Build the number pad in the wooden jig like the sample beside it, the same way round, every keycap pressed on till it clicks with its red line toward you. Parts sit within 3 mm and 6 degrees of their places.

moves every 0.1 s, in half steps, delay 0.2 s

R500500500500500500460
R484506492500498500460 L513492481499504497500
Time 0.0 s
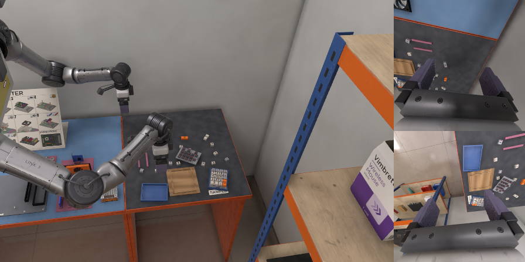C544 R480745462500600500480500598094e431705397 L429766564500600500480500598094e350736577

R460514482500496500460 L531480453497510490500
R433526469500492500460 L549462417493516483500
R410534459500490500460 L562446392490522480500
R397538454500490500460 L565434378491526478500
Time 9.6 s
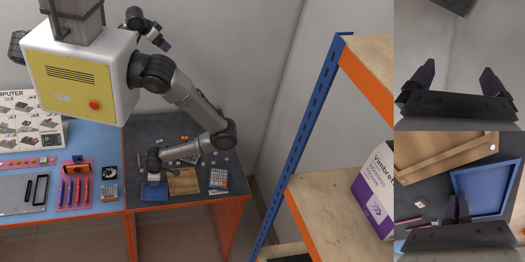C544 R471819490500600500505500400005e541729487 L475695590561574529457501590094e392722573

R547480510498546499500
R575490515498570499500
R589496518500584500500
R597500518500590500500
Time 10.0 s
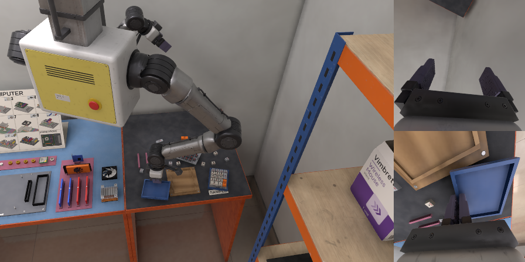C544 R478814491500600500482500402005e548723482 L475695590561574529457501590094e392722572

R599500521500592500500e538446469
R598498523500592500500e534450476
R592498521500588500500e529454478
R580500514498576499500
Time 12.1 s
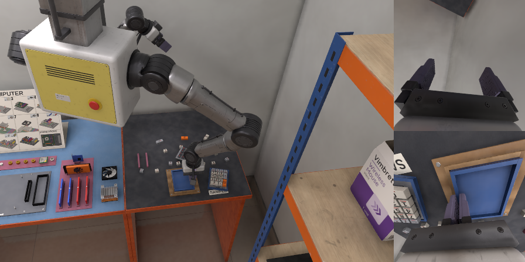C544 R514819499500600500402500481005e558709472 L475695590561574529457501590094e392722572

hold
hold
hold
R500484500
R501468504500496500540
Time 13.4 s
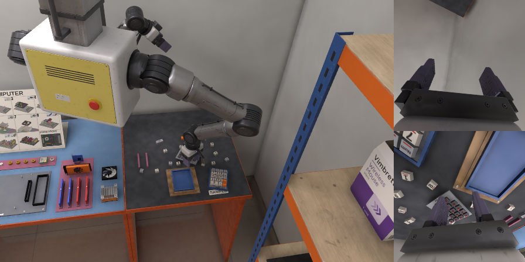C544 R512811524499600499439499420061e559708488 L475695590561574529457501590094e392722573

R497500539500466500500
R499502521500482500500
R499500508500492500500
R500500500
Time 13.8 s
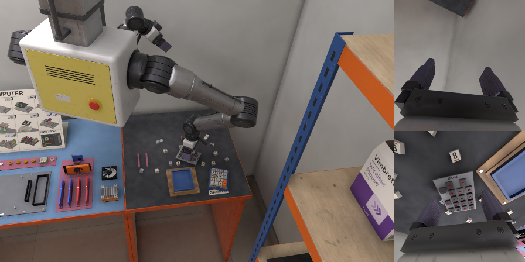C544 R512811534500600499464499407085e558708496 L475695590561574529457501590094e392722573

hold
hold
R499512502
R499522502
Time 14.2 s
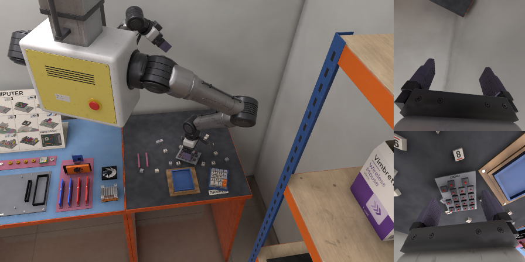C544 R512811534500600499465499406085e558708496 L475695590561574529457501590094e392722573

R499528502
R500526500503500499500
R500520500
R500510500500502500460
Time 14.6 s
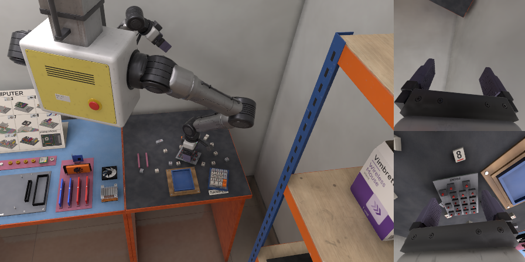C544 R512816534500600500465500406085e556711497 L475695590561574529457501590094e392722573

R502504501500502500460
R502500501500500500460
hold
R500500500500500500460
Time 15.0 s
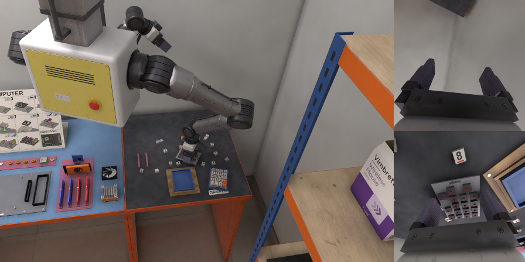C544 R512817534500600500464500407085e555712497 L475695590561574529457501590094e392722573

R500500500500500500460
R500500500500500500490
R500496500500500500490
R500490500500500500490
R500478500
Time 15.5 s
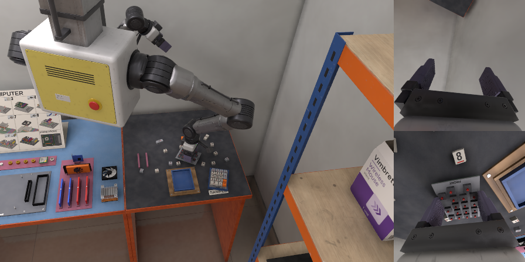C544 R512817534500600500465500406071e555712497 L475695590561574529457501590094e392722573

R499472496500504500500
R494478473500520500500
R488490443500542500500
R480498411500564500500
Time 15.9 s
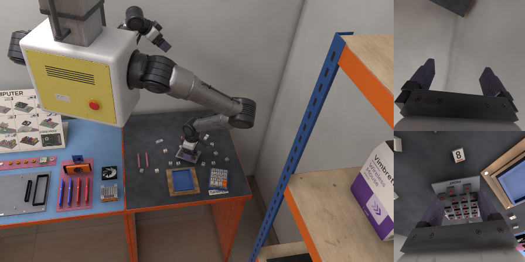C544 R512813533500600500462500407071e557710494 L475695590561574529457501590094e392722573

R477500393500578500500
R476500384500584500500
R477500387500584500500e499498428
R480500404500572500500
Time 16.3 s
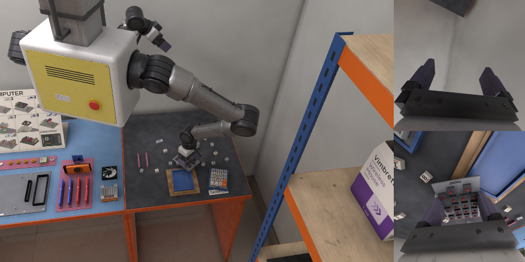C544 R508812518500600500429500429071e558710484 L475695590561574529457501590094e392722573

R484500429500556500500
R490504456499536502500
R495506477499518502500
R499504491500506500500
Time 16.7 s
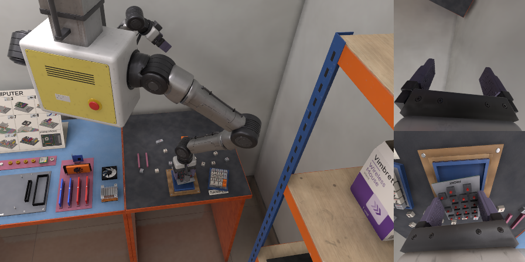C544 R504812498500600500404500473071e557710471 L475695590561574529457501590094e392722573

hold
hold
hold
R502510501
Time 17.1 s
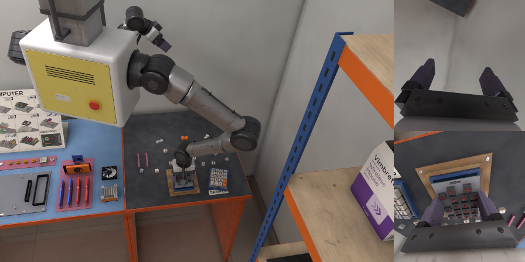C544 R503813494500600500402500481071e557710469 L475695590561574529457501590094e392722573

R502520501
R500522500
R500516500
R500512500
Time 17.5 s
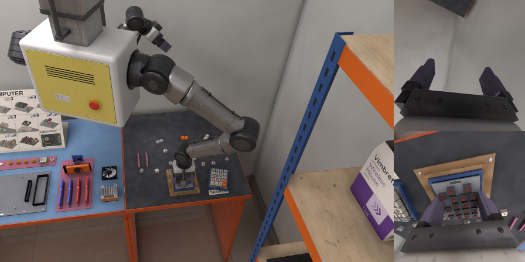C544 R504816495500600500402500481071e556712469 L475695590561574529457501590094e392722573

R500510500500502500510
R500506500500502500509
hold
R500506500500500500500
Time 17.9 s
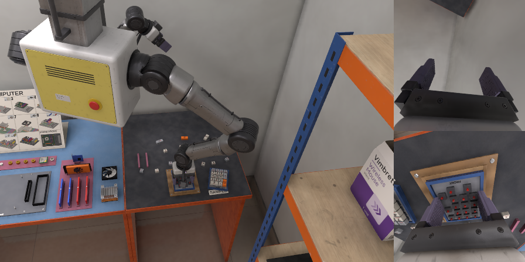C544 R504817494500600500402500481071e555713469 L475695590561574529457501590094e392722573

hold
hold
hold
hold
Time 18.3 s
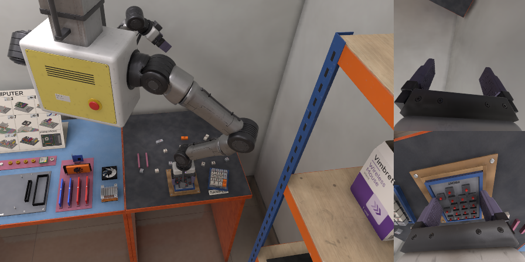C544 R504818494500600500402500481080e555713469 L475695590561574529457501590094e392722573

R500484500
R503466503500496500460
R523466514500480500460
R543480529500458500460
R565492545500436500500
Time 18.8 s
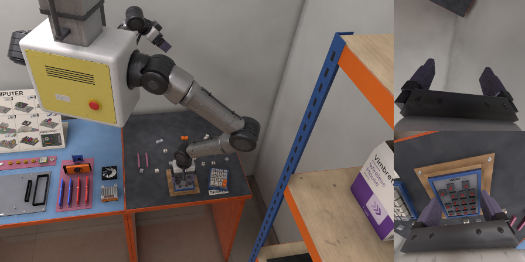C544 R505813495500600500403500476080e557710469 L475695590561574529457501590094e392722573

R576498555500422500460
R583500560500414500464
R585500561500414500500e518466546
R585500561500412500500
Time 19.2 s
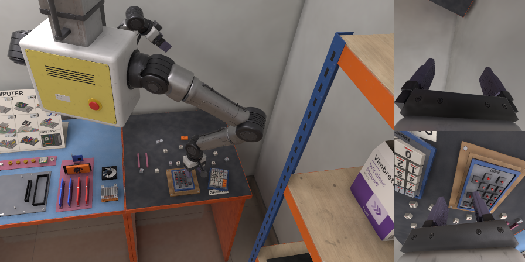C544 R518812505500600500423500437048e561704474 L475695590561574529457501590094e392722573

R585500561500412500500
R584500558500412500500
R584500558500412500500
R583500560500414500500
